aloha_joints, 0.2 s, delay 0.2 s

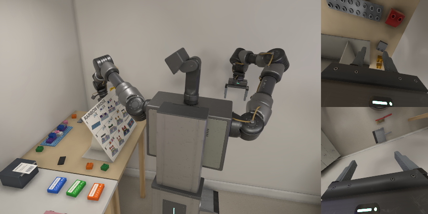R joints 130 18 -122 87 -74 38 153, 563 -205 248, 0 0 -100, 0 100 0, 110. L joints -48 131 -22 74 0 62 38, 431 635 70, -7 -36 -93, 100 -6 -5, 48. Torso joints 641. Base. Camera -839 -133 833, 85 26 -45, 30 -95 1
[-0.841, 2.293, -0.383, 1.286, -0.002, 1.080, 0.657, 0.43, 2.262, 0.322, -2.135, 1.523, -1.299, 0.663, 2.675, 1.00, 0.641, 0.000, 0.000, 0.000]

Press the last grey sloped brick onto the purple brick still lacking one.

[-0.967, 2.329, -0.297, 1.228, 0.081, 1.122, 0.545, 0.43, 2.262, 0.323, -2.134, 1.524, -1.299, 0.663, 2.676, 1.00, 0.641, 0.000, 0.000, 0.000]
